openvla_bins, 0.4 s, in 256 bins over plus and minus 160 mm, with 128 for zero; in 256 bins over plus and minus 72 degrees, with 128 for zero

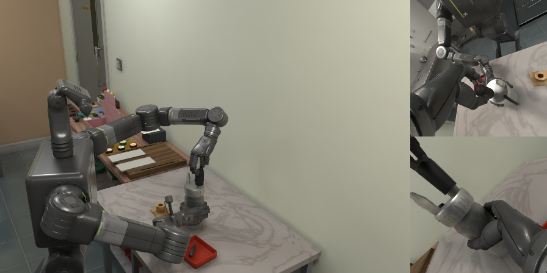R -46 287 1688, 4 -22 98, 100 4 -4, 73, tips 15 3 124, 21 91 125, 5 92 125, -12 93 122, -28 92 108. L -25 130 1608, -2 92 39, 57 -31 76, 35, tips 21 -22 124, 23 -72 126, 5 -72 125, -10 -43 56, -22 -41 51. Base. Camera 1021, 2 -92 -39

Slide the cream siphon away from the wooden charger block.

139 122 118 128 128 128 155 128 128 128 128 128 128 128 128 128 128 128 128 128 128 128 91 88 104 128 128 128 150 125 132 128 128 124 128 128 123 128 128 128 132 128 129 131 128 128 128
